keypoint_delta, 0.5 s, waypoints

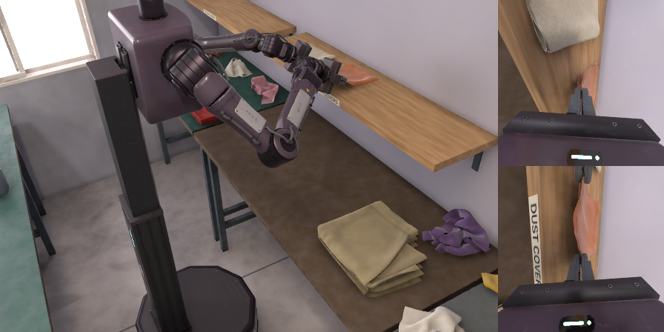R 278 773 1521, 65 51 56, 39 -86 33, 3. L 211 773 1648, 84 51 19, 50 -86 12, 3. Base. Camera 1176, -4 59 80, 100 7 0

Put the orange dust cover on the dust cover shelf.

R482512491502496501498503498 L482512491497503500501496501 B500500500
